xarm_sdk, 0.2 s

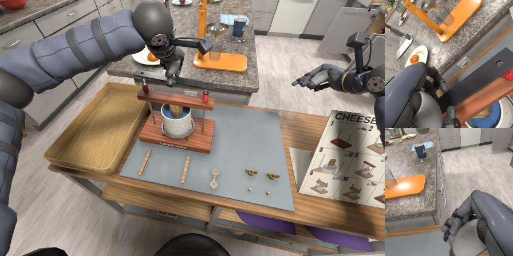R 599 -321 269, 36 59 -72, 85 -52 0, 0, tips 21 44 80, 17 47 124, 6 43 75, -10 40 66, -22 39 60. L 574 76 285, 1 12 -99, -98 20 1, 15, tips 17 -26 107, 17 -66 108, 6 -45 63, -10 -43 56, -22 -41 51. Base. Head 2 51. Camera 127 3 598, 63 2 -77, 4 -100 0
right.set_servo_cartesian([598.5, -320.9, 268.6, -179.9, -44.1, 58.6])
right.set_gripper_position(0)
right.move_thumb(21.2, 43.7, 80.4)
right.move_index(17.4, 46.7, 124.2)
right.move_middle(5.7, 43.1, 74.9)
right.move_ring(-10.2, 40.0, 66.1)
right.move_little(-22.4, 38.8, 59.8)
left.set_servo_cartesian([573.7, 76.2, 285.2, 179.2, 6.9, -101.9])
left.set_gripper_position(132)
left.move_thumb(17.0, -25.9, 107.4)
left.move_index(17.3, -66.0, 108.2)
left.move_middle(6.1, -45.4, 62.5)
left.move_ring(-9.9, -43.3, 55.6)
left.move_little(-21.8, -41.3, 50.7)
base.move(0.0, 0.0, 0.0)
head.move(2.2, 50.6)

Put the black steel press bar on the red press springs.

right.set_servo_cartesian([597.8, -321.0, 269.0, -180.0, -44.1, 58.6])
right.move_thumb(21.2, 43.8, 80.0)
right.move_index(17.0, 48.1, 124.7)
right.move_middle(5.7, 43.1, 74.8)
right.move_ring(-10.2, 40.0, 66.0)
right.move_little(-22.3, 38.8, 59.7)
left.set_servo_cartesian([574.0, 76.2, 282.4, 179.2, 6.9, -101.9])
left.set_gripper_position(0)
left.move_thumb(16.5, -37.9, 102.2)
left.move_index(19.4, -54.5, 102.9)
left.move_middle(6.2, -45.4, 62.4)
left.move_ring(-10.3, -42.7, 55.7)
left.move_little(-21.4, -41.3, 50.6)
head.move(2.3, 50.6)
